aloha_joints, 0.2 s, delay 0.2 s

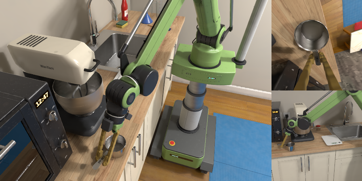R joints 19 40 128 1 61 -8, 910 -293 957, 45 -14 -88, 20 98 -5, 14. Torso joints 268. Camera 1240 -53 1607, -72 -25 -65, -32 95 0
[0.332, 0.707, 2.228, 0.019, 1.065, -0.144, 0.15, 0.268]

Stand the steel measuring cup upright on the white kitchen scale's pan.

[0.341, 0.615, 2.198, 0.007, 1.066, -0.117, 0.00, 0.268]
